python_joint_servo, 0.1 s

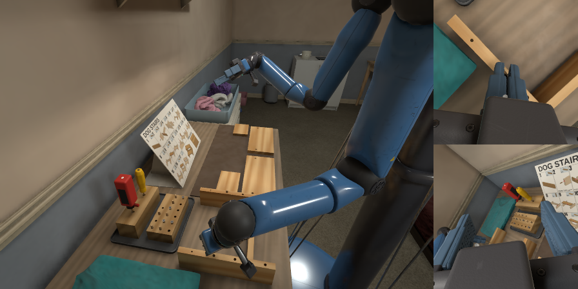R joints 23 10 109 76 -90 -26, 552 -182 437, 49 85 -21, 65 -51 -56, 86. L joints 41 -6 99 25 -91 -84, 387 359 130, 31 -30 -90, -69 -72 0, 6. Torso joints 833. Base. Camera 254 707 681, 29 -80 -52, -94 -34 0
right.servo_j([0.404, 0.168, 1.897, 1.327, -1.568, -0.447])
right.gripper.move(0.086)
left.servo_j([0.723, -0.108, 1.730, 0.444, -1.583, -1.470])
left.gripper.move(0.006)
torso.move(0.833)
base.move(0.000, 0.000, 0.000)

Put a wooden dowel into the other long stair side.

left.servo_j([0.723, -0.107, 1.721, 0.443, -1.574, -1.473])
left.gripper.move(0.000)
